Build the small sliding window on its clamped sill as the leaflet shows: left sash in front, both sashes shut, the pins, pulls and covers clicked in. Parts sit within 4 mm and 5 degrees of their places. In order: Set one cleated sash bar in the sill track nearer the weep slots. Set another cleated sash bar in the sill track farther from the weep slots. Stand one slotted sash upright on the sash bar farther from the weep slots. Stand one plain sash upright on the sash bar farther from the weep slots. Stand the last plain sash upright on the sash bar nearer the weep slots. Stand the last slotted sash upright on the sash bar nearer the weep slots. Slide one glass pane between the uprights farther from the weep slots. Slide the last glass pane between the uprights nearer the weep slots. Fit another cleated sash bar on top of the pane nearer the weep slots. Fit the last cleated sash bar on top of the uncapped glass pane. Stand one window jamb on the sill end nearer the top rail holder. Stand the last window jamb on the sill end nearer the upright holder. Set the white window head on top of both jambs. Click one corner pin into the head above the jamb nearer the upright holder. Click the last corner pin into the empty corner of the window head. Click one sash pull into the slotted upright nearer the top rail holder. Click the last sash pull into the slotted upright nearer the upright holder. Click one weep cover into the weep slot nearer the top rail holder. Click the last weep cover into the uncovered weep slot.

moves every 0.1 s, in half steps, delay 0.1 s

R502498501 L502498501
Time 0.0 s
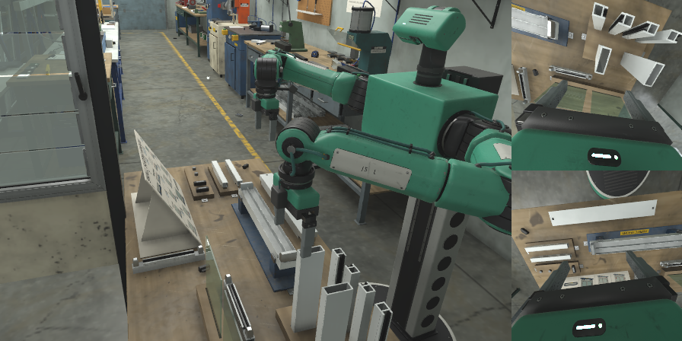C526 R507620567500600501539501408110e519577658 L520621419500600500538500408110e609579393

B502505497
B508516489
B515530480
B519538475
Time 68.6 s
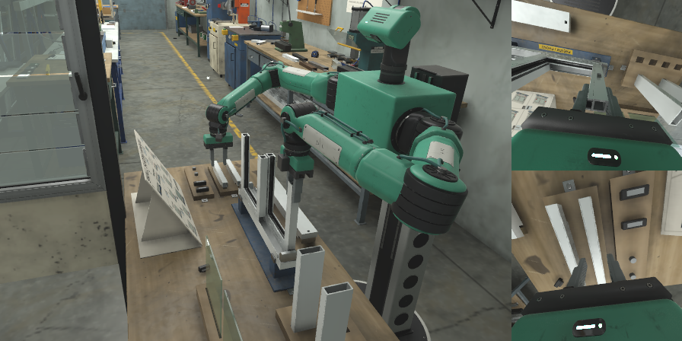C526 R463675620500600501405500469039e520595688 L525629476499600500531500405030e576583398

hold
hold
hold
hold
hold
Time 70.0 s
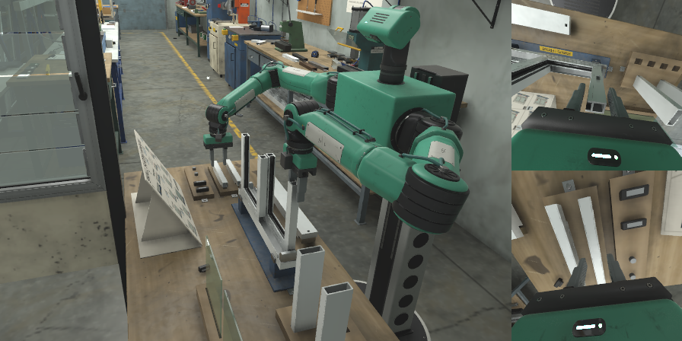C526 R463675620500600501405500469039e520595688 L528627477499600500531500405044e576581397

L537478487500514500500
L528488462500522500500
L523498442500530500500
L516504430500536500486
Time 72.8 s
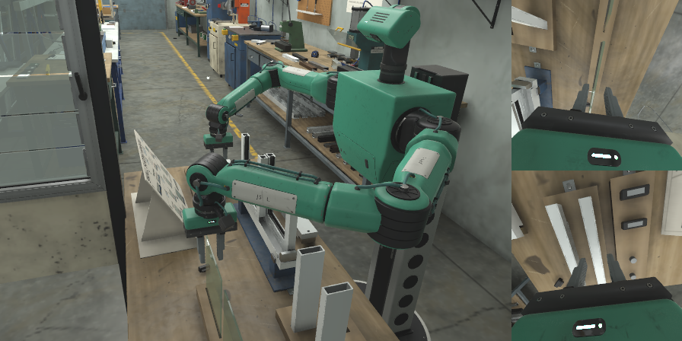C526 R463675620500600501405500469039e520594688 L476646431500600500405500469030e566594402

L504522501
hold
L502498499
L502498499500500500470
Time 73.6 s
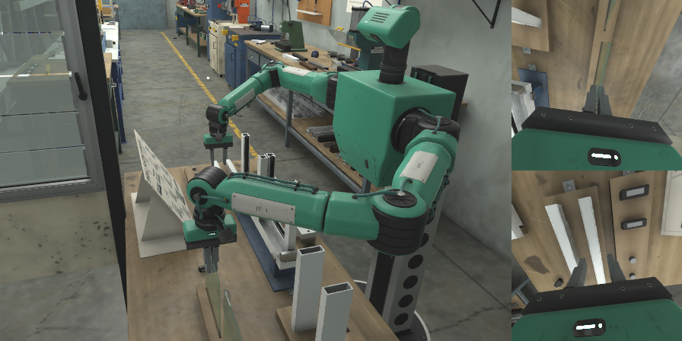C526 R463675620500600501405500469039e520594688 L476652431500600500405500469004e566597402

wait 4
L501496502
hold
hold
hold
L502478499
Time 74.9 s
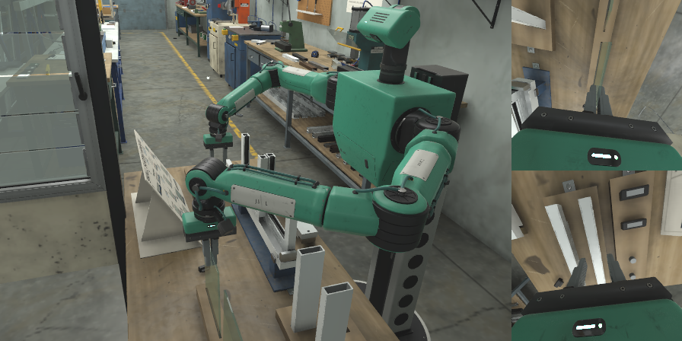C526 R463675620500600501405500469039e520594688 L476646431500600500405500469004e565595402

L510436550502500501500e483474510
Re495502497 L512432571e480474513
L514426580e479470515
L517428585502500501500e474470520
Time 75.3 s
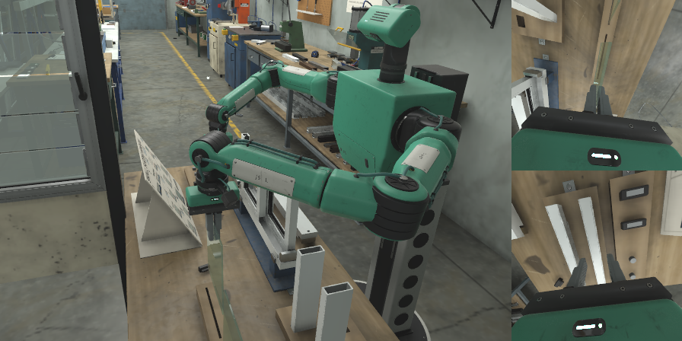C526 R463675620500600501405500469039e520594688 L477633441499600501405500469004e564589404

L515424586
L517428587
L517428587501500502500
L519430586
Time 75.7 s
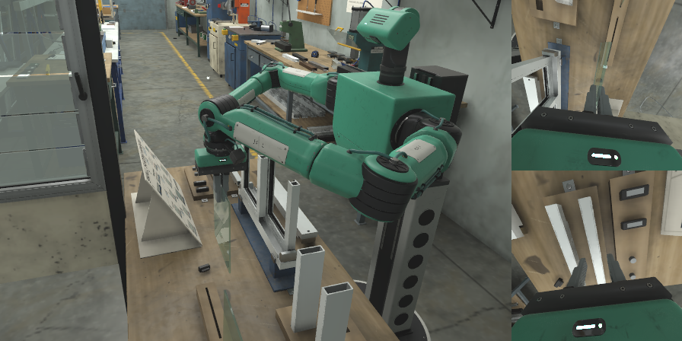C526 R463675620500600501405500469039e520595689 L480618459499600502405500469004e558582408

L519428586502500501500
L519430586e470446538
L519430587504500501500e475430541
L521430586e477438541
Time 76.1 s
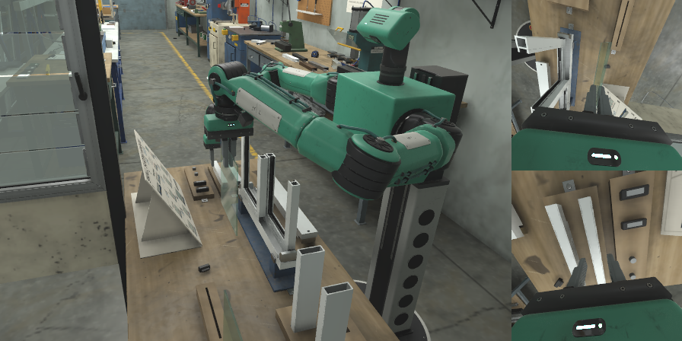C526 R463675620500600501405500469039e520595689 L484604477499600503405500469004e551573415

L523432587e471452548
L523434587e470458550
L522434589502500501500e477442556
L524436589e487432557
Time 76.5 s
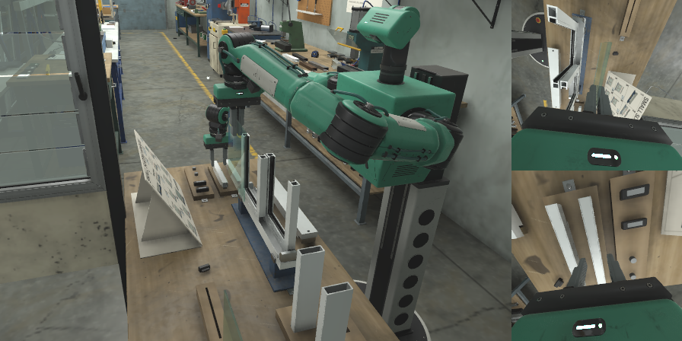C526 R463675620500600501405500469039e520595688 L488590496498600504405500469004e546561425

L526438590503500503500e487440559
L528444592e480456561
L529452594e477464566
L529466594502500501500e477470566
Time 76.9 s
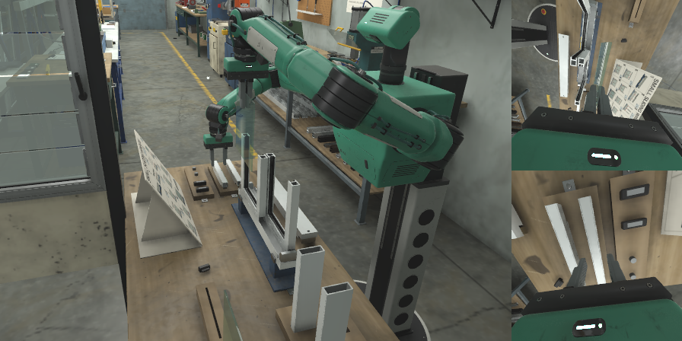C526 R463675620500600501405500469039e520595688 L493578516498600505405499469004e543549437

L528480590e480476561
L526492569e484486547
L519500544e488494532
L511502520
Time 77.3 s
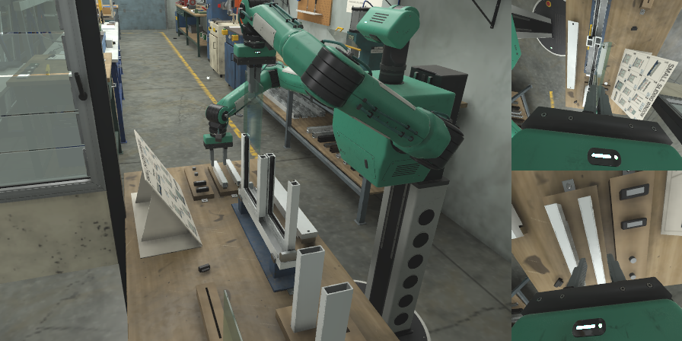C526 R463675620500600501405500469039e520595688 L498574535498600506405500469004e539543450

hold
hold
hold
hold
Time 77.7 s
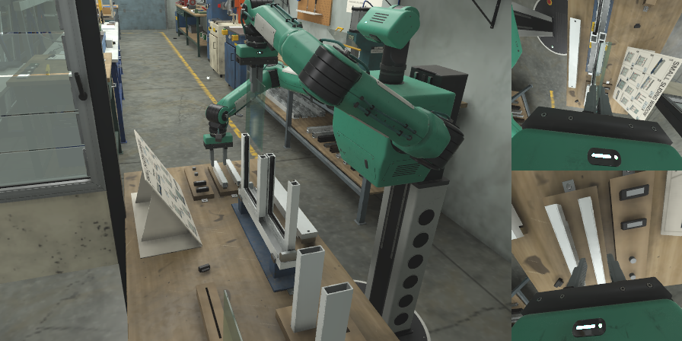C526 R463675620500600501405500469039e520595688 L499575537498600506405500469004e538543452

hold
hold
L505496497
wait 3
L503502495502500501500
L504510493
L505512495
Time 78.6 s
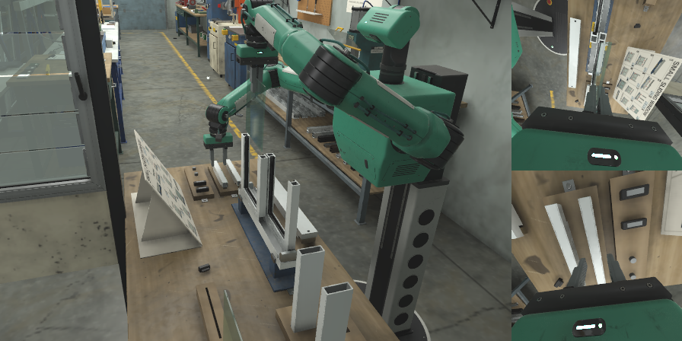C526 R463675620500600501405500469039e520595688 L499575537497600507405500469004e538543451

L505510497
L505506495
L506502491
L506504493498502499500
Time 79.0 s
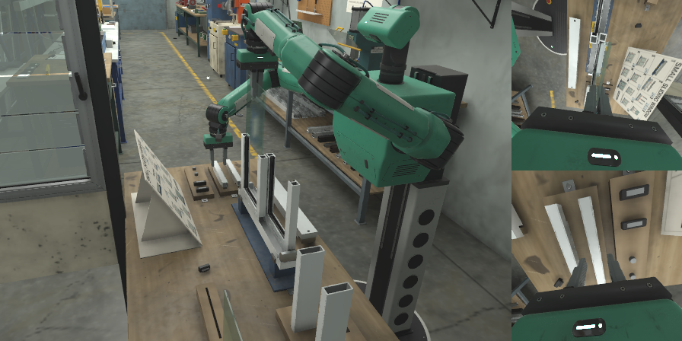C526 R463675620500600501405500469039e520595688 L499578537497600507405500469004e538545450

L502510501496502499500
L500514506494500498500
L499518510494500498500
L500526508494500498500
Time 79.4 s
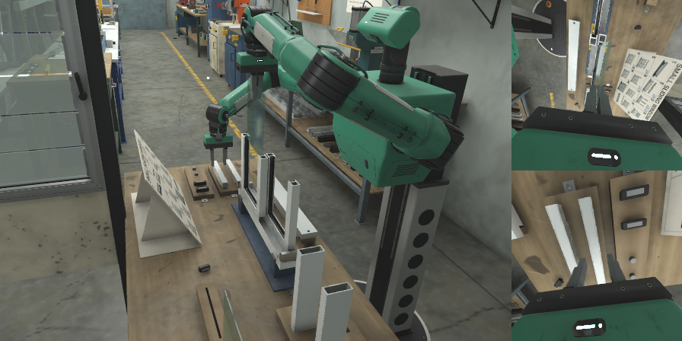C526 R463675620500600501405500469039e520595688 L499580537498600504405500469004e537545450

L500536506496500499500e489510512
L501544504498500499500e490514506
L503552503498500499500
L504566501
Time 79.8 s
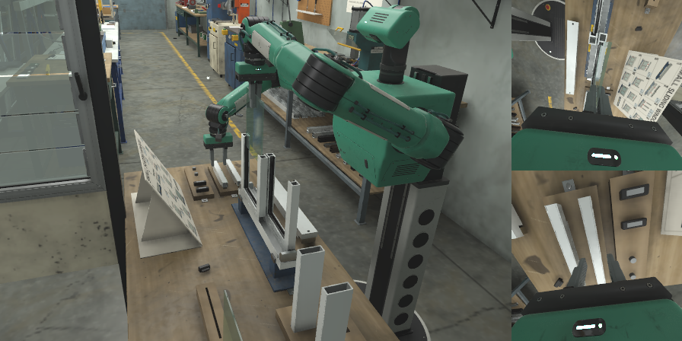C526 R463675620500600501405500469039e520595688 L499588538499600501405500469004e535547452

L502580501
L502588499e483542494
L502588499e485540496
L504586499e484542498
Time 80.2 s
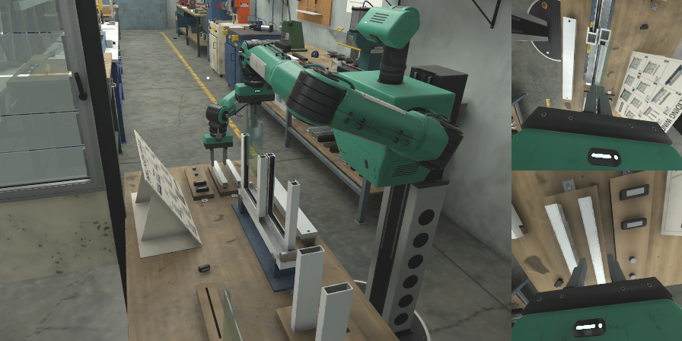C526 R463675620500600501405500469039e520595688 L498605539499600501405500469004e532555451

L504582499e484542500
L502564499
L502544499
L504530499
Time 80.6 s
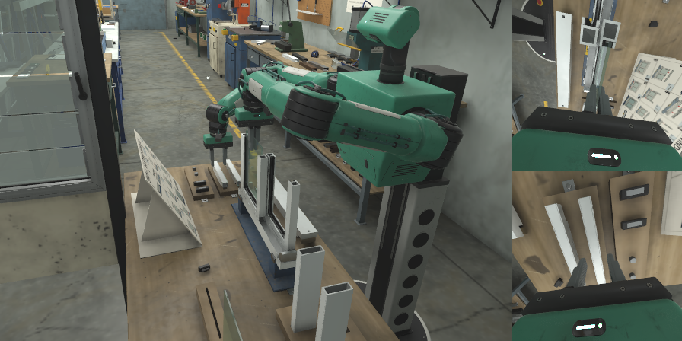C526 R463675620500600501405500469039e520594688 L498623539499600501405500469004e529563450

L504522499
L502512499
hold
hold
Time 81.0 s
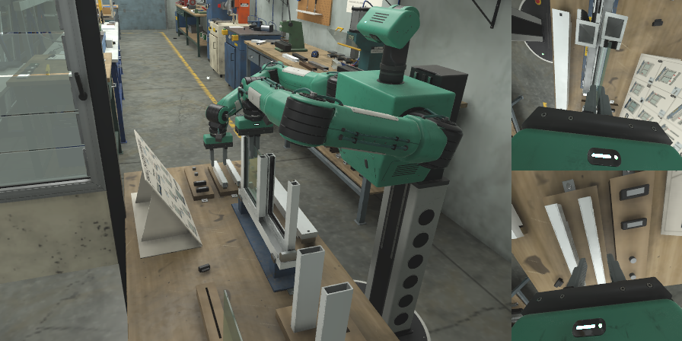C526 R463675620500600501405500469039e520594688 L498628539500600500405500469004e528566450

L502502499500500500520
hold
L502500499
hold
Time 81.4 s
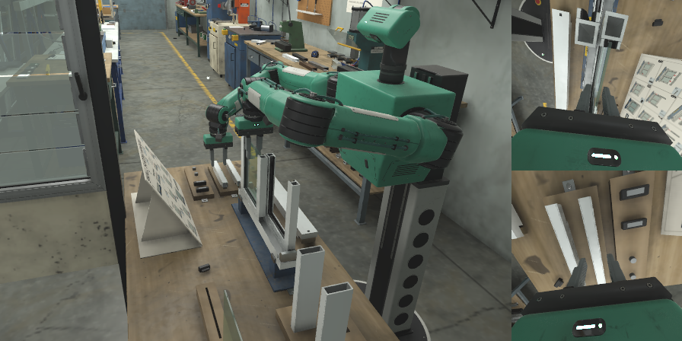C526 R463675620500600501405500469039e520594688 L498629539500600500405500469024e528567450

hold
hold
hold
hold
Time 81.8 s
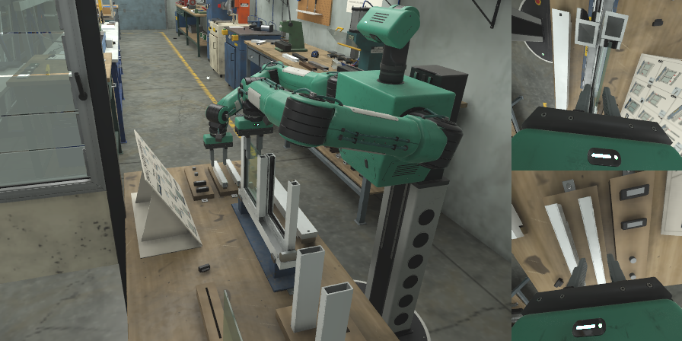C526 R463675620500600501405500469039e520594688 L498628539500600500405500469024e528567450

L502478499
L502456499
L504438499e509468504
L503436497
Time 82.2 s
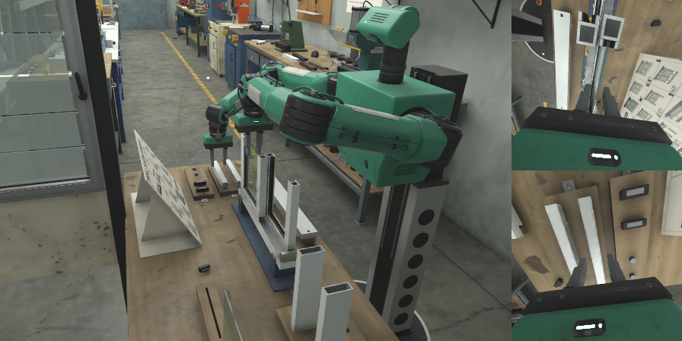C526 R463675620500600501405500469039e520594688 L498624539500600500405500469024e528565450

L504450486
L501468471
L499482442
L500492413
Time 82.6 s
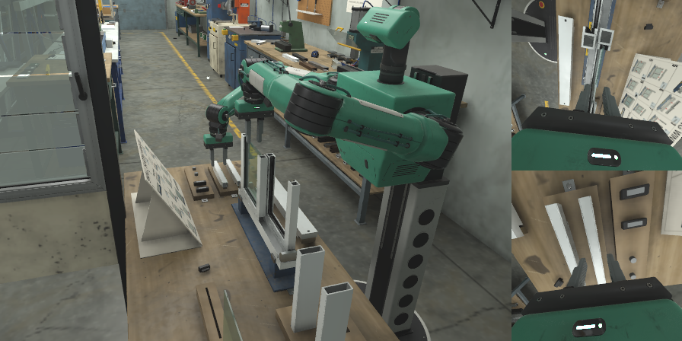C526 R463675620500600501405500469039e520595688 L498614537500600500405500469024e531560448

L501496395e543508420
L500498388e550508420
L498500388e551514424
L498504390500500500506e553522425
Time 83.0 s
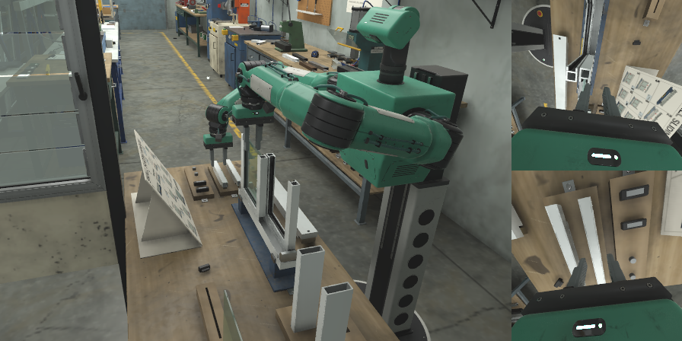C526 R463675620500600501405500469039e520595688 L498613516499600501405500469024e540561432

L498506390e553522431
L498508390e553522437
L496512389e554524442
L496514389e553526448
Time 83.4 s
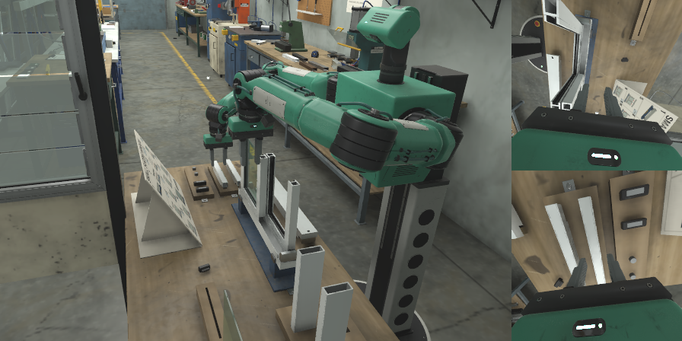C526 R463675620500600501405500469039e520595688 L496614493499600501405500469030e552565417

L498516390e554526452
L498520390e552524458
L495522391
L495524391
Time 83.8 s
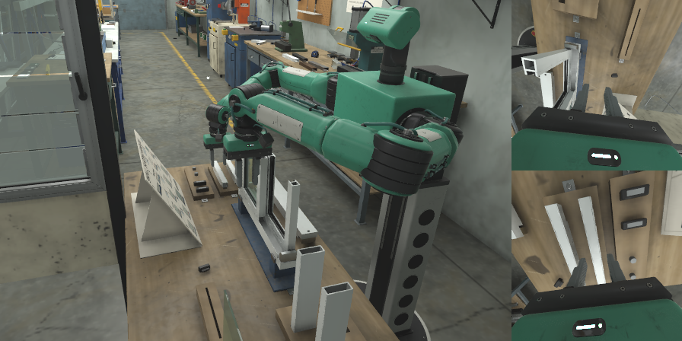C526 R463675620500600501405500469039e520595689 L495618470499600501405500469030e564571406

L495526391
L497526394e540522475
L497524394e539514479
L497524394
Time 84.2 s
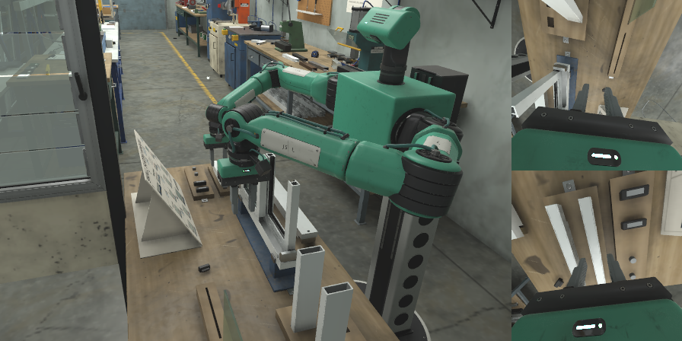C526 R463675620500600501405500469039e520595689 L494624447500600501405500469030e574576399

L497524392
L497524392
L497524392
L499524392e519508492
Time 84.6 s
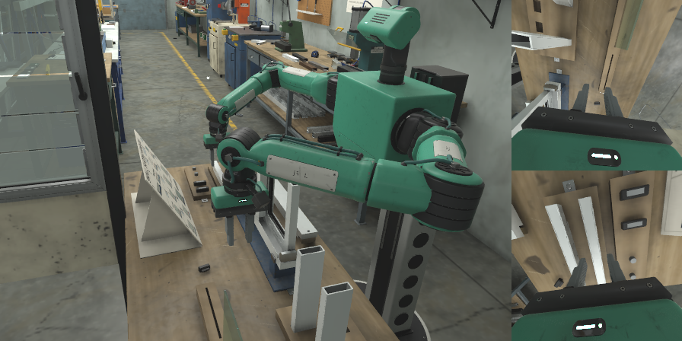C526 R463675620500600501405500469039e520595688 L492629424500600501405500469030e582580395

L499522392
L499522394
L500526399
L499526407
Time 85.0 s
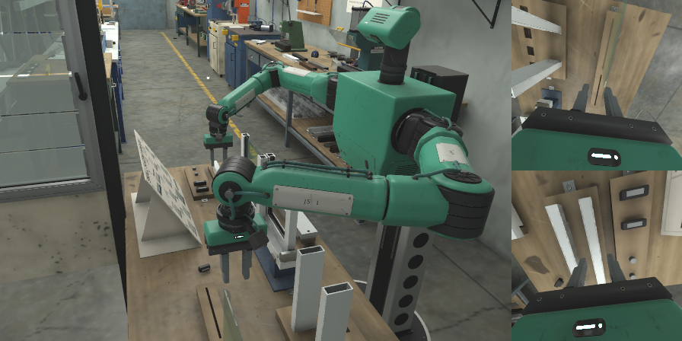C526 R463675620500600501405500469039e520595688 L492635401500600501405500469030e585583394

L502526430
L501528455
L501540480
L502554494e491512502
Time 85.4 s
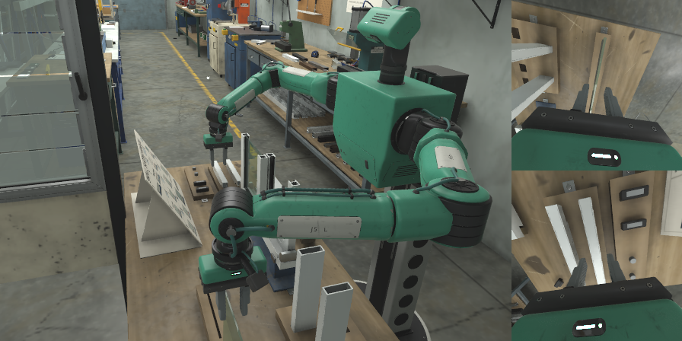C526 R463675620500600501405500469039e520595688 L491641385500600501405500469030e585586394

L502554501
L502540501
L501522502
hold
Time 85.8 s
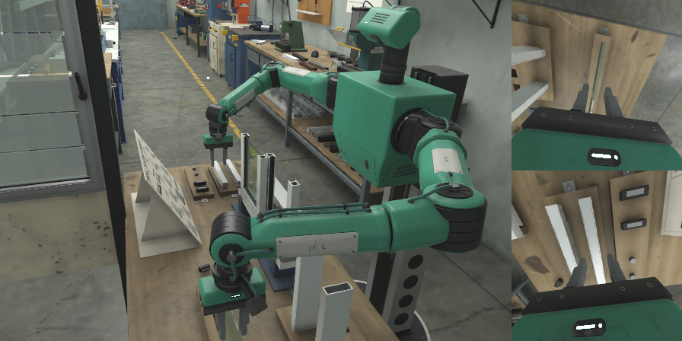C526 R463675620500600501405500469039e520595688 L491652384500600501405500469030e585589394

hold
L502498501500500500470
hold
hold
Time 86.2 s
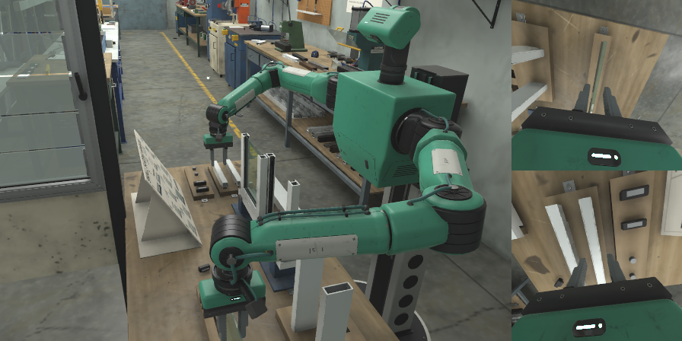C526 R463675620500600501405500469039e520595688 L491652384499600500405500469015e585589394

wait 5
L501498502
hold
hold
L501480502
L501460502
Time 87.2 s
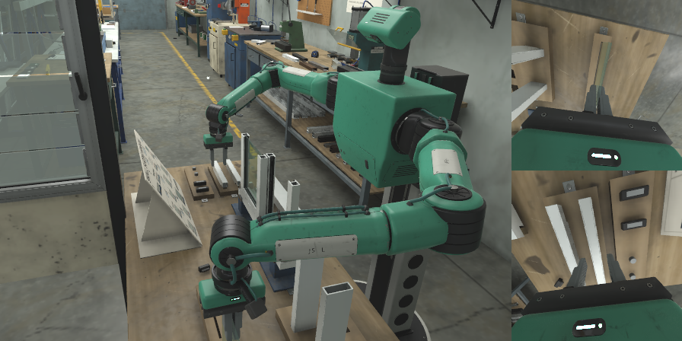C526 R463675620500600501405500469039e520595688 L491652384500600500405500469004e584589394

L501446502
L504442507
L508444527498500501500
L510444550
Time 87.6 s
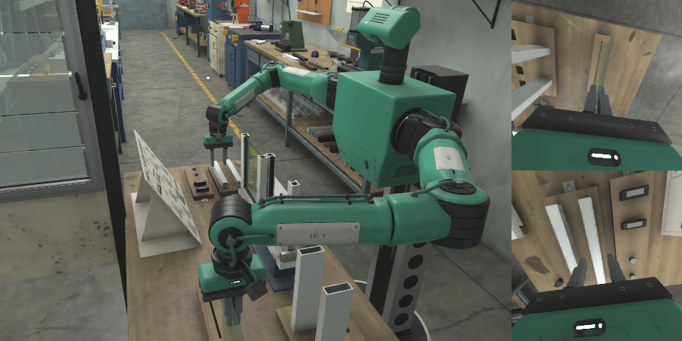C526 R463675620500600501405500469039e520595689 L491642386500600500405500469004e585587394

L516442572498500499500e508474500
L519438586
L520436592
L519438594498500499500
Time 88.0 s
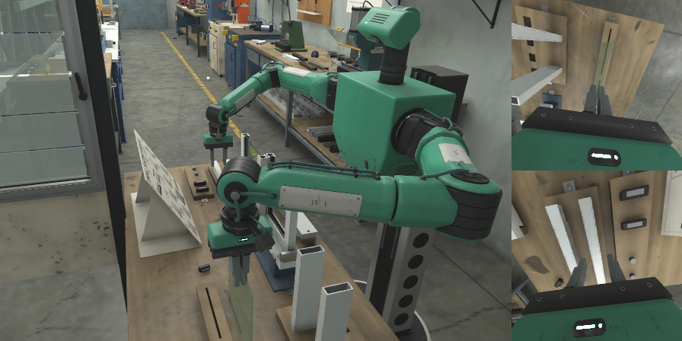C526 R463675620500600501405500469039e520595689 L494631401500600499405499469004e588582393

L518438591
L518436589e485472509
L520434590e485466511
L522434590498500499500
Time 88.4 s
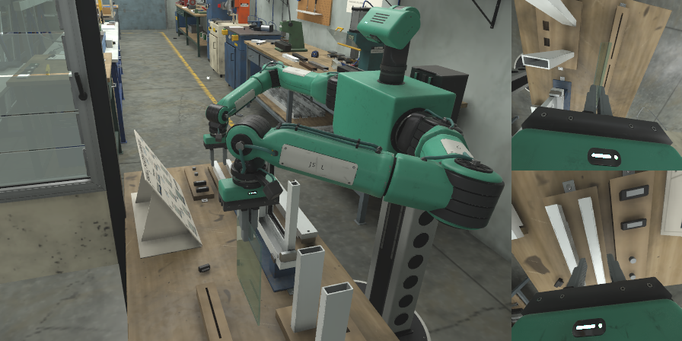C526 R463675620500600501405500469039e520595688 L498618420500600498405499469004e587577394

L522434589
L521432588498502499500
L521432588
L521432588499500498500e467458524
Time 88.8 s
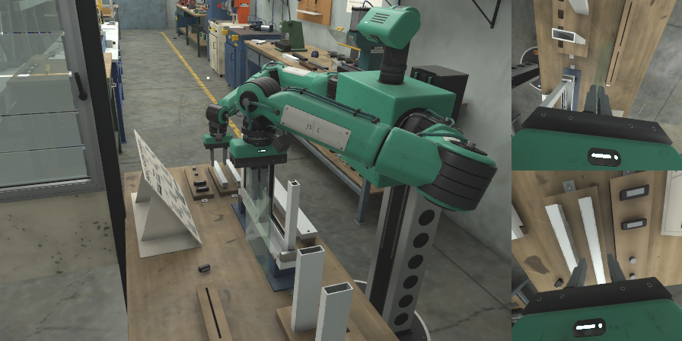C526 R463675620500600501405500469039e520595688 L502605438500600496405499470004e583570397

L522432589e466454528
L522432589498500499500e471442534
L523434587e476432537
L524436589e475434541
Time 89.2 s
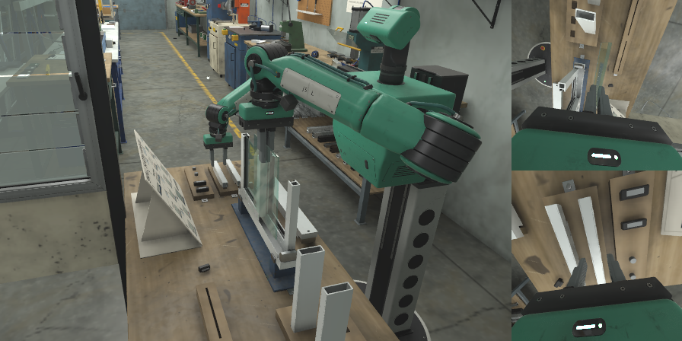C526 R463675620500600501405500469039e520595688 L506591457501600495405500469004e577561402

L526442591498500499500e470444542
L525446593e477434550
L527452596e480432553
L529460596e476444552
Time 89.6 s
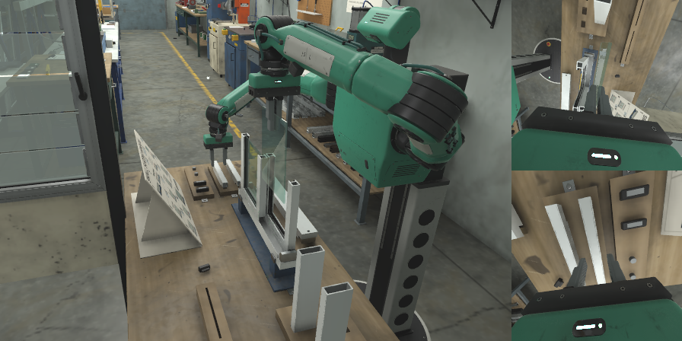C526 R463675620500600501405500469039e520595688 L511580476502600494405500469004e573547411

L529470594e470458550
L527480588e471466548
L521490570e478476538
L517496546
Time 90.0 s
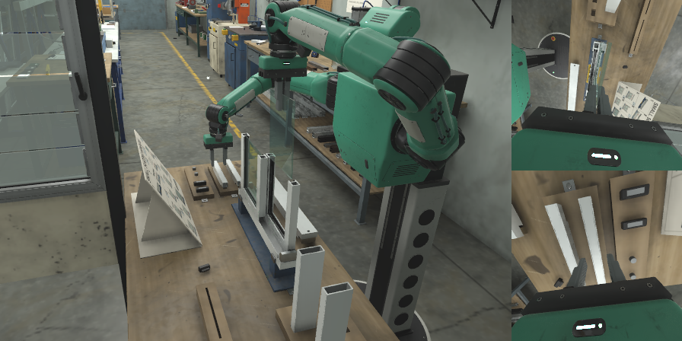C526 R463675620500600501405500469039e520595688 L517575496502600494405500469004e568536422

L511498521
hold
hold
hold
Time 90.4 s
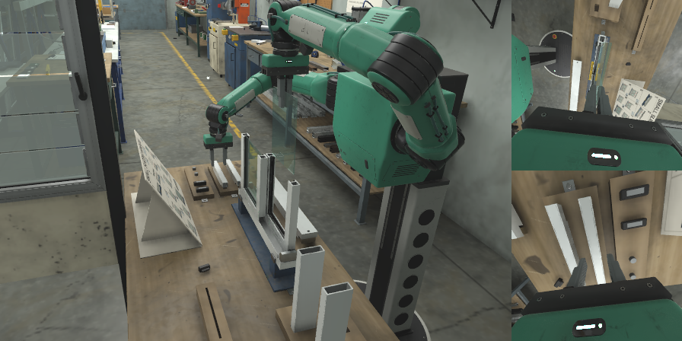C526 R463675620500600501405500469039e520595688 L518575501502600494405500469004e566534425

hold
hold
L505496497
hold
hold
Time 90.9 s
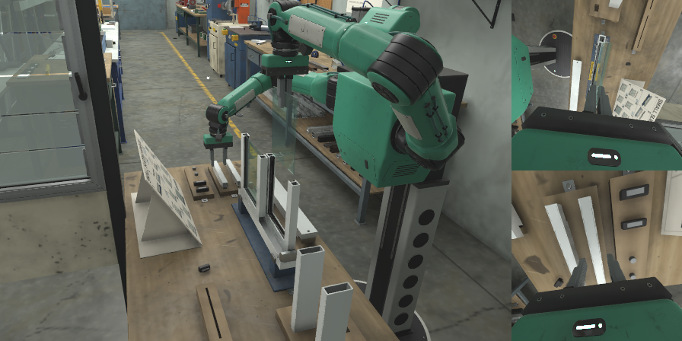C526 R463675620500600501405500469039e520595688 L518575501502600494405500469004e566534425

hold
L503504497
L503510495
L503512495
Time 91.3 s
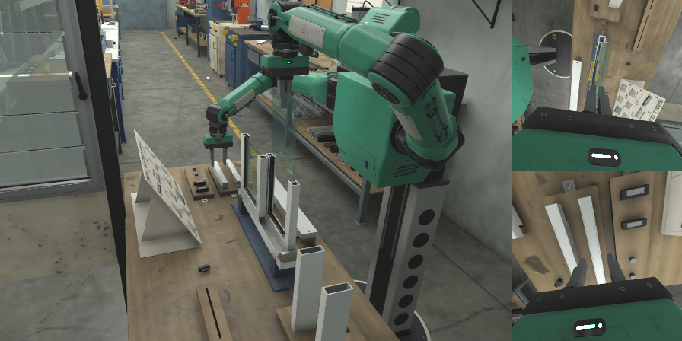C526 R463675620500600501405500469039e520595688 L518576500502600494405500469004e566534425

L503510497
L501506502
L500502506
L503504503502500501500
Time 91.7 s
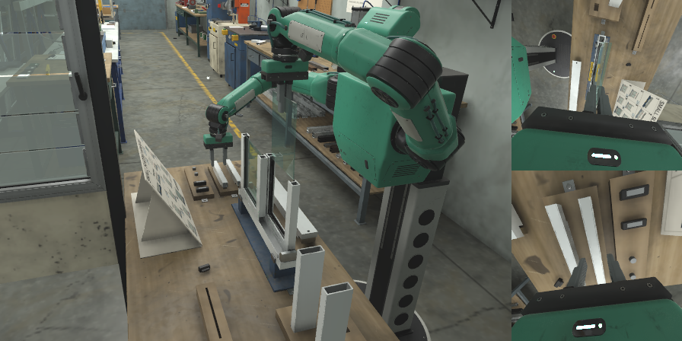C526 R463675620500600501405500469039e520595688 L518578500502600494405500469004e565536424

L505510497503500503500
L507514489505500503500
L507518487506500502500
L505526489506500502500
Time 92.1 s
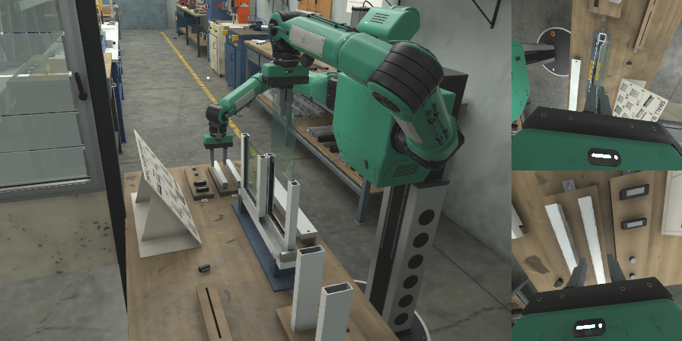C526 R463675620500600501405500469039e520595688 L518581500500600497405499469004e566537423

L504536491506500502500e503520482
L506546493e502518484
L506552493502500501500
L503568495
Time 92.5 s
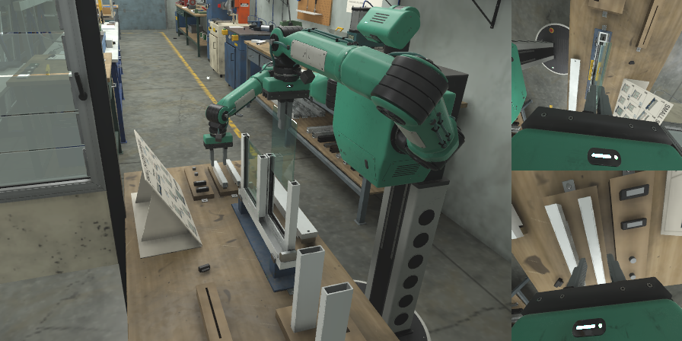C526 R463675620500600501405500469039e520595688 L519590498499600500405499469004e567541419

L503582497
L502588499e482534491
L502588499e481532493
L504586499e478536496
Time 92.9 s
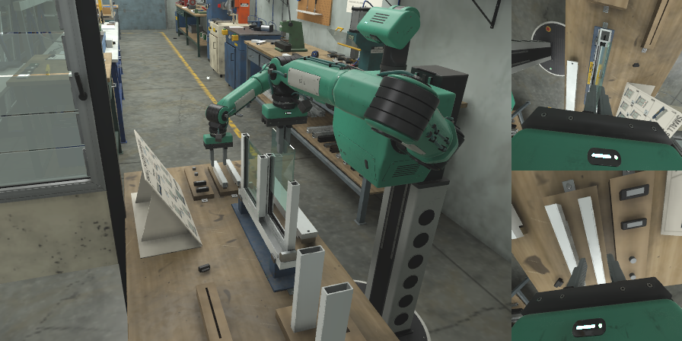C526 R463675620500600501405500469039e520595688 L518608498499600500405500469004e564549416

L504580499e479538494
L504564499e484528498
L502546499
L504530501
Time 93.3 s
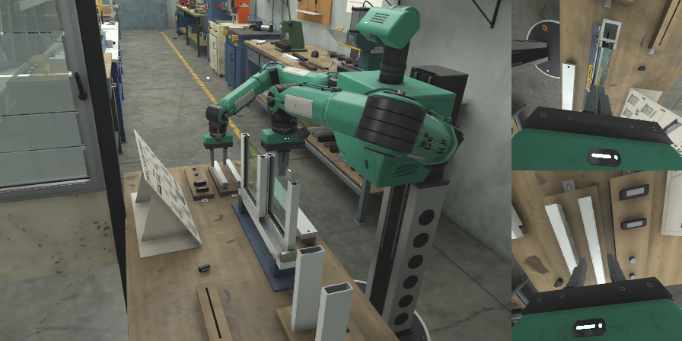C526 R463675620500600501405500469039e520595688 L518624498499600500405500469004e560556415

L504522499
L502512499
hold
L502500499
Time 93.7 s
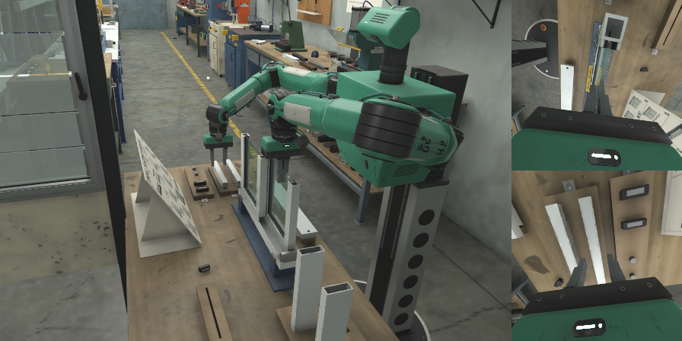C526 R463675620500600501405500469039e520595688 L518628498500600500405500469004e559558415

hold
L502502499500500500520
hold
hold
hold
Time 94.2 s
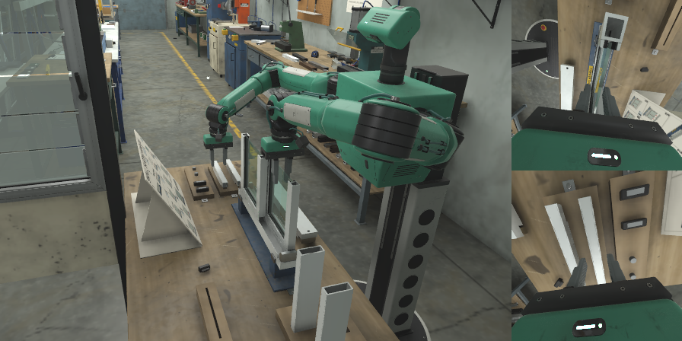C526 R463675620500600501405500469039e520595688 L518629498500600500405500469024e558558415

hold
hold
hold
hold
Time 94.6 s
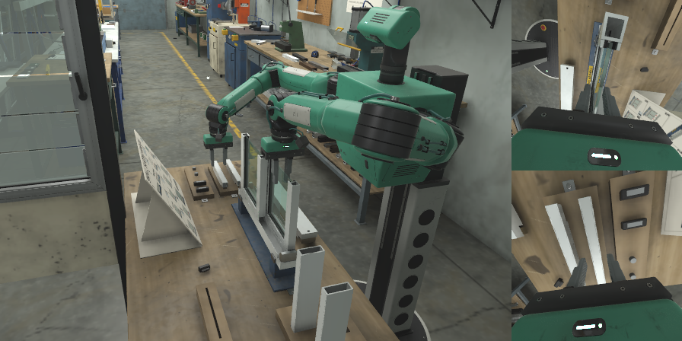C526 R463675620500600501405500469039e520595688 L518629498500600500405500469024e558558415

R504510499
R507524498502502501500
R505536497
R502540499
